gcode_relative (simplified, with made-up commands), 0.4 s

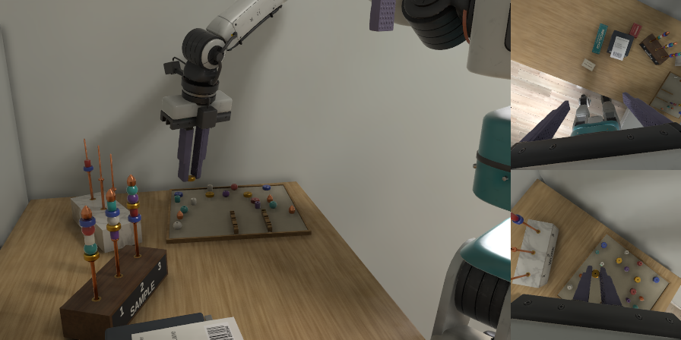R 238 -645 88, -1 -26 -97, -100 5 -1, 19. L 369 -51 404, 0 0 -100, 0 -100 0, 128. Base. Camera 770 158 416, -63 -71 -32, -75 66 0

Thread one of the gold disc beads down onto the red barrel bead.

T1 G91 G1 X54.9 Y-32.1 Z68.4 A-0.2 B0.1 C2.2 S13.6
